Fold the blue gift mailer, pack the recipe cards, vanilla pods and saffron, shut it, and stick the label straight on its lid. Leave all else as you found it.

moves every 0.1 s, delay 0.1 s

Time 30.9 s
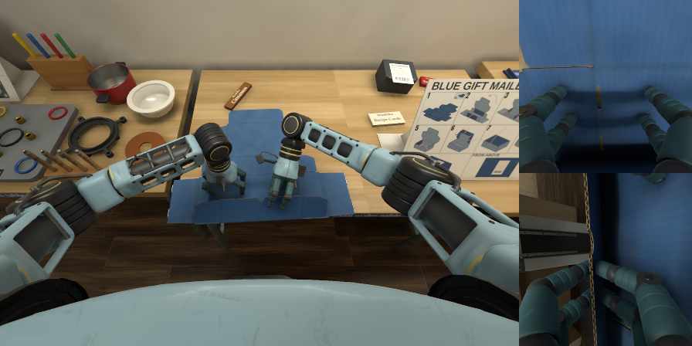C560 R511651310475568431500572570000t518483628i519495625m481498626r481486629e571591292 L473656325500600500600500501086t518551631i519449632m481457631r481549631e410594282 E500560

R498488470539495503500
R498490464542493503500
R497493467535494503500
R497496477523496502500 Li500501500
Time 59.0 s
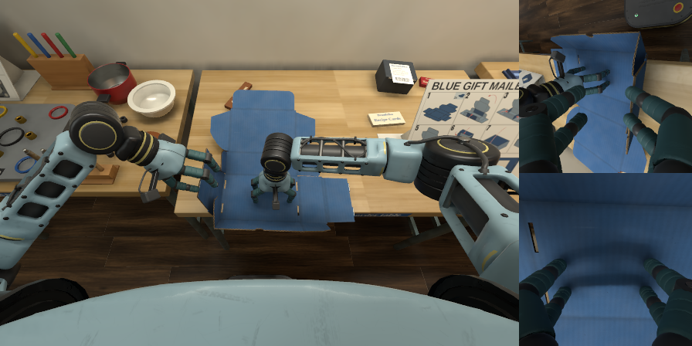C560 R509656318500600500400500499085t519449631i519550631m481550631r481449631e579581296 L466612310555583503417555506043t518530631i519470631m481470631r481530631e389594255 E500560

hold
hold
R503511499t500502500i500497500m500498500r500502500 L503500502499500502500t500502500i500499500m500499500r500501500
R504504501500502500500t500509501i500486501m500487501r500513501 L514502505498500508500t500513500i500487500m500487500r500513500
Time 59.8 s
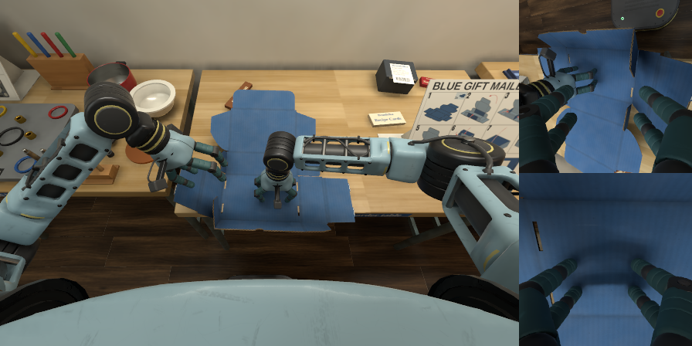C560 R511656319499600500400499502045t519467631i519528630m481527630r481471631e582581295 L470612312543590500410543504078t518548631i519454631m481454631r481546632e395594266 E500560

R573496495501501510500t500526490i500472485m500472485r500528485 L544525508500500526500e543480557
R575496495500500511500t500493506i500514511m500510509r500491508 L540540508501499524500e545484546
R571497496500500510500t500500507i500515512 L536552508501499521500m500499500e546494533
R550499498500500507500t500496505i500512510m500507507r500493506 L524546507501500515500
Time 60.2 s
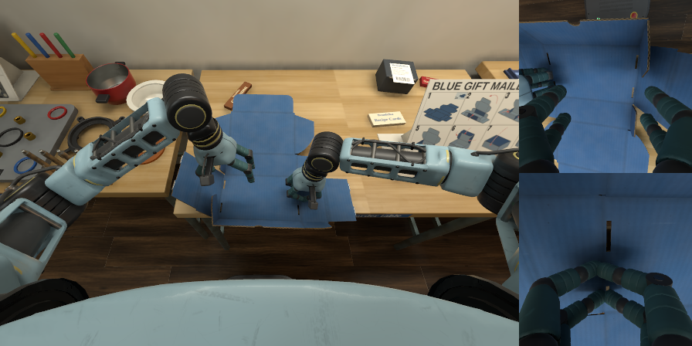C561 R532655318489599501401489503000t519489626i519499621m481505625r481494625e602576283 L483619316516599499401516504087t518551631i519449631m481449631r481551631e409590284 E500560

Rt500501502m500502503r500499503 L513530503501500508500
Rt500505498i500495499m500493498r500507498
R501499499t500516493i500479489m500478489r500522489
R499499499t500505498i500493497m500493497r500507497
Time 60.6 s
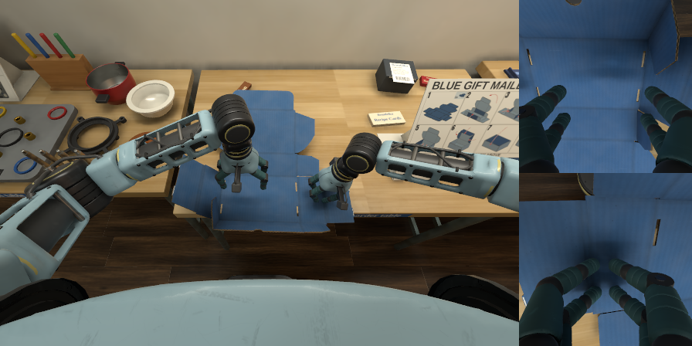C561 R544654317482598501402482503004t519489630i519509630m481509630r481491630e611572274 L488631317502600500400502503087t518552631i519448631m481449631r481551631e417590289 E500560

Rt500507497i500488494m500487494r500512494 L499500499
Rt500496503i500507503m500505503r500495503
Rt500496502m500506502 L501510500500500501500
R500500500r500495502 L502528501500500502500
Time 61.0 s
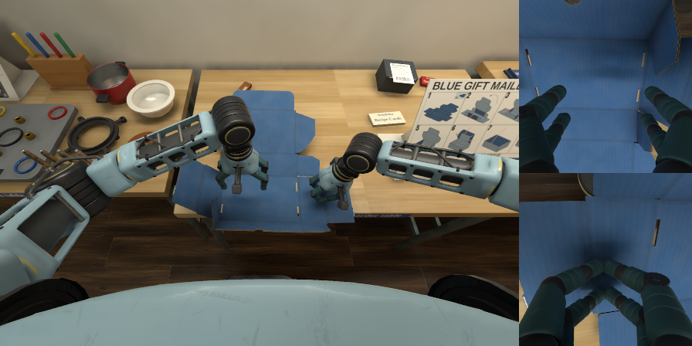C561 R544654317483598501402483503000t519492629i519505628m481506629r481493629e611572275 L488631317503600500400503503087t518552631i519448631m481449631r481551631e417590289 E500560

R500500500 L503546503500500503500
Rt499500500m500501500r500499500 L502557504
R505499504500500505500t500501500 L501557503501500501500
R513496510500500514500 L500550502
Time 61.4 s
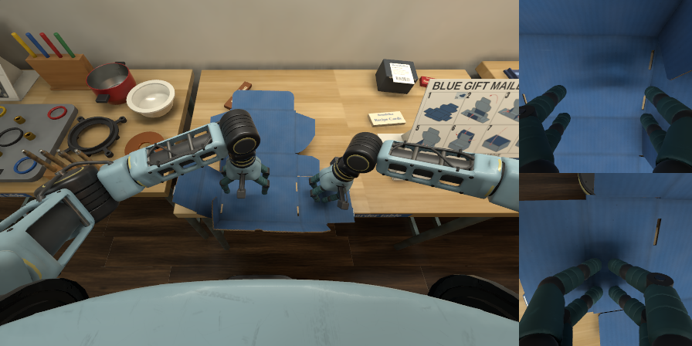C561 R545654317483598501402483503006t519488631i519511631m481511631r481489631e611572274 L489645319500600499400500503087t518552631i519448631m481449631r481551631e420594287 E500560

R522493518500500523500 L499539500
R528492522501500528500 L499528499
R530491526501501530500 L499519498
R530491529502502530500
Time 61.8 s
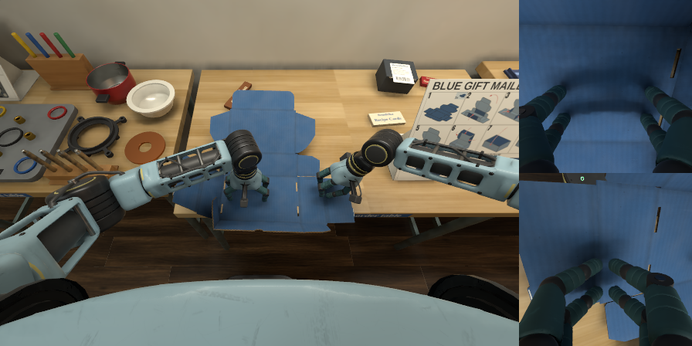C560 R550652323460592500408460503006t519489631i519511631m481511631r481489631e616570268 L490656320500600500400500503087t518552631i519449631m481449631r481552631e421597285 E500560

R525493538502504525500
R516496548503508517500
R507499556502512508500
R501502560501514502500 Lt501499501r500499501
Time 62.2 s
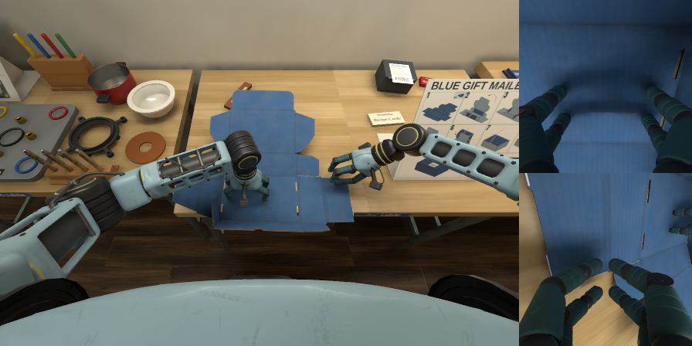C560 R557650334439580503421439505006t519489631i519511631m481511631r481489631e615572269 L490656320500600501400500503087t518552630i519449631m481449631r481552631e421597286 E500560

R498502552500513499500e478508528 Lm500498501
R497501534 Lt501498501r500498501
hold
Li500498501
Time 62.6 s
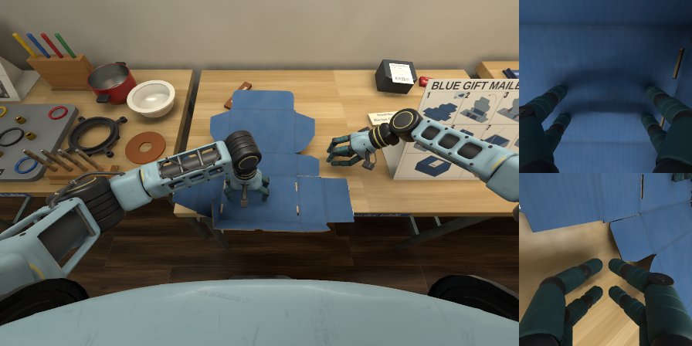C560 R558651351439578512423438516006t519489631i519511631m481511631r481489631e608576277 L490656320500600501400500504087t518552631i519449631m481449631r481552631e421597286 E500560

Lm500498500
R499500501
hold
Lm500498500
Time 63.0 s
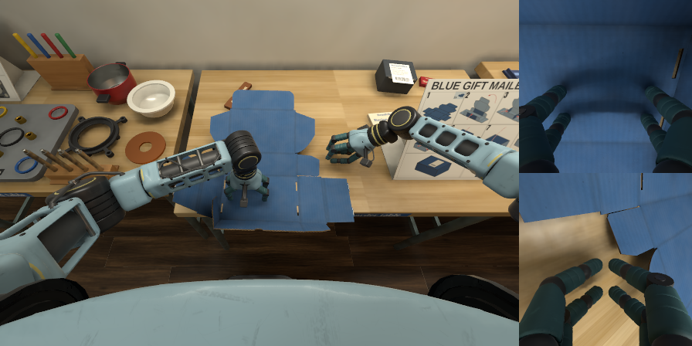C560 R558651352439579512423438516006t519489631i519511631m481511631r481489631e608576278 L490656320500600500400500504087t518552631i519449631m481449631r481552631e421597286 E500560

R498500502
R492503509501498500500 Lm500497500
R484505519502495500500 Lr500498501
R478507526503493500500
R475508530503492500500
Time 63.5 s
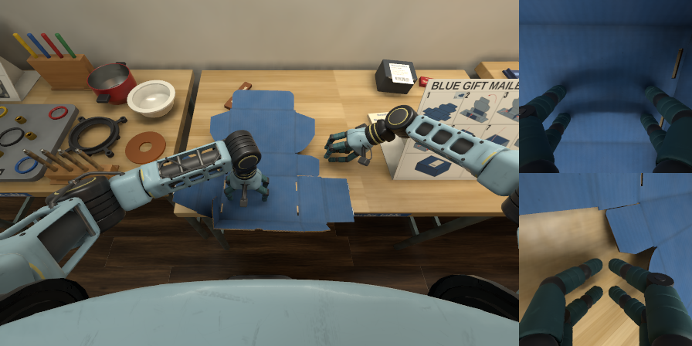C560 R556651354439578512423438514006t519489631i519511631m481511631r481489631e606577280 L490656321500600500400500504087t518552631i519448631m481449631r481552631e421597286 E500560

R475509530503492499500
R476508527503493499500 Lt501499501
R481506507501494500500
R486503484499495501500m500501501
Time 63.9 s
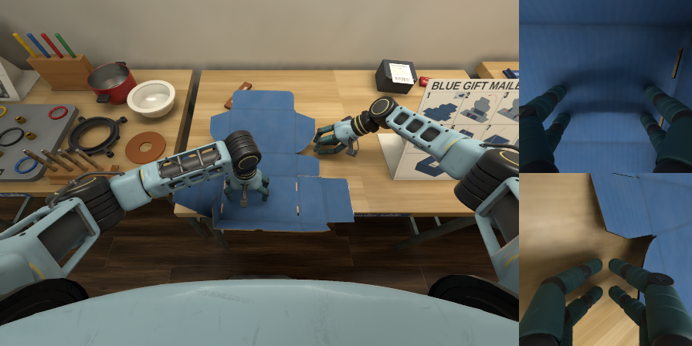C560 R549654363438578509422438505006t519489631i519511631m481510630r481489631e593581289 L490656320500600501400500503087t519551631i519448631m481448631r481552631e421597286 E500560

R489502465497495502500
R491500457497496502500m500507503e531496479 Lt500498501i500498500
R494497459497497501500 Lt500497501i500503501m500503501r500495501
R492495460m500501500 Lt500494501i500510501m500510501r500490501
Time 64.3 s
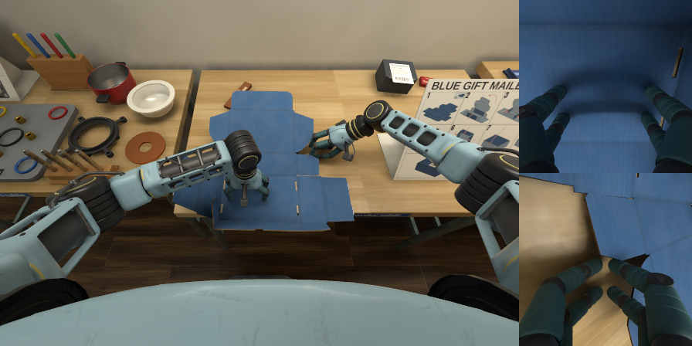C560 R545654355436577504423436502004t519489631i519509630m481511631r481489631e599580284 L490656320500600500400500504087t519552631i519449631m481448631r481552631e421597286 E500560

R487498460498500500500 Lt500489501i500516501m500516501r500484501
R481503459499502500500i500502502 Lt500485501i500520501m500521501r500479501
R478504462500504500500 Lt500486501i500517501m500518501r500481501
R481500466500505500500i500502501 Lt500490501i500511501m500512501r500486501
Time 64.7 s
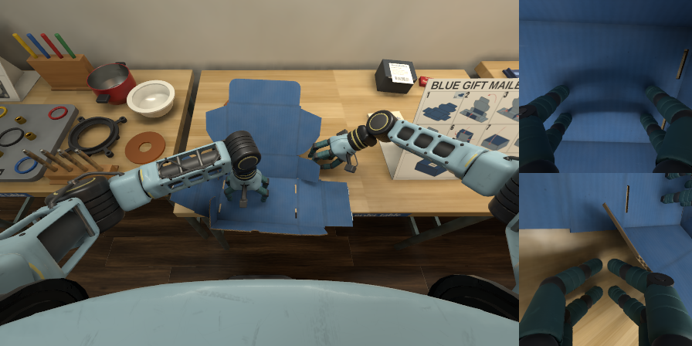C560 R542653345436577503424436504005t519489631i519510631m481511631r481489631e604579280 L490656320500600500400500504082t519551631i519452631m481452631r481550631e421597286 E500560

R482500467500505500500i500501501 Lt500496500i500505500m500505500r500493500
R481500469500505500500 L497514500t500499500i500502500m500502500r500497500
R479500478500508500500 Lt499500500i500499500m500499500r500500501
R476500488500511500500 Lt500501500i500498500m500498500r500501500
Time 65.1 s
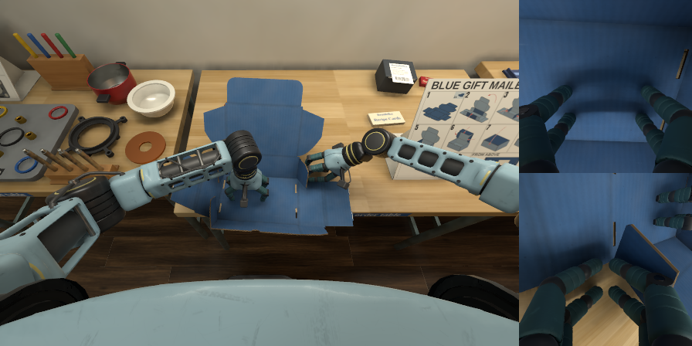C560 R537653334436577507424436508006t519489631i519512632m481511631r481489631e610577274 L490656320500600501400500504076t519547631i519455631m481455631r481545631e421597287 E500560

R473500496500514500500i500501500e498497505 Lt500502500i500497500m500497500r500502500
R472500501500515500500 Lm500496500r500503500
R471500504500513501500 Lt500502500i500496500
R471500508500510501500m500507503 Lt500502500m500495500r500503500
